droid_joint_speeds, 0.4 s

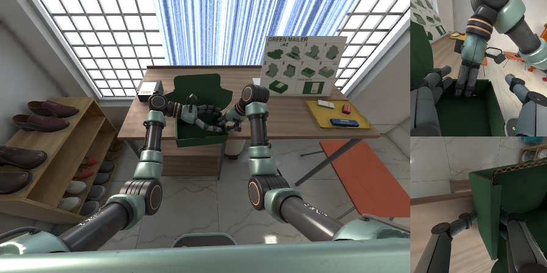R joints 32 -8 88 15 -109 -80, 589 -105 800, 15 36 -92, -3 93 36, 4, tips 0 -8 142, 12 11 145, -12 14 146. L joints 32 -11 76 65 -96 24, 559 -66 894, -6 -96 -28, -99 3 10, 98, tips 0 58 146, 12 -57 146, -12 -57 147. Torso joints 586. Base. Head -2 52. Camera 127 -2 1340, 61 -2 -79, -3 -100 0

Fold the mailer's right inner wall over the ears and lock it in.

[0.00, 0.00, 0.00, 0.00, 0.00, 0.00, 1.00, 0.000, 0.000, 0.000, 0.000, -0.003, -0.003, 0.000, 0.000, 0.000, 0.18, -0.02, -0.54, 0.23, 0.13, -0.37, 0.22, 0.000, 0.000, 0.000, 0.000, 0.000, 0.000, 0.000, 0.000, 0.000, 0.000, 0.000, 0.000, 0.000, 0.00, 0.00]
